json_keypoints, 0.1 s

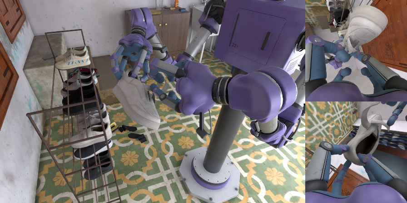R 673 -101 1203, 60 60 -54, 75 -17 64, 63, tips 0 -41 178, -5 0 172, 0 42 177, -36 0 176. L 670 54 1262, 27 -89 -36, 82 41 -40, 14, tips 0 0 178, 34 0 132, 0 -34 132, -34 0 132. Camera 930 397 1562, -45 -62 -64, -81 58 1
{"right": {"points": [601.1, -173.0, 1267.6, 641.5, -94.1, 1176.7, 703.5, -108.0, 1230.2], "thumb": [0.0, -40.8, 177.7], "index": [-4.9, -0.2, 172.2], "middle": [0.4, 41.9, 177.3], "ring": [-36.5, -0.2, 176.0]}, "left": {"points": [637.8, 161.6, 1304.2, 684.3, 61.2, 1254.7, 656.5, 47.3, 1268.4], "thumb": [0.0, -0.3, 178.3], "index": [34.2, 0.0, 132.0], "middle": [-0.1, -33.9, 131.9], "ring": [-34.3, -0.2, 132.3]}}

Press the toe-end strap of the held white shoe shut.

{"right": {"points": [600.7, -173.6, 1267.8, 646.6, -95.2, 1182.2, 697.8, -106.9, 1226.4], "thumb": [0.0, -17.9, 166.8], "index": [-18.9, -2.2, 161.2], "middle": [-2.6, 11.0, 162.4], "ring": [-11.5, -1.1, 163.1]}, "left": {"points": [655.4, 155.4, 1295.6, 703.3, 55.5, 1246.2, 675.0, 41.1, 1260.2], "thumb": [0.0, 0.4, 178.4], "index": [34.0, -0.2, 131.7], "middle": [0.0, -34.4, 132.5], "ring": [-34.7, -0.2, 132.3]}}
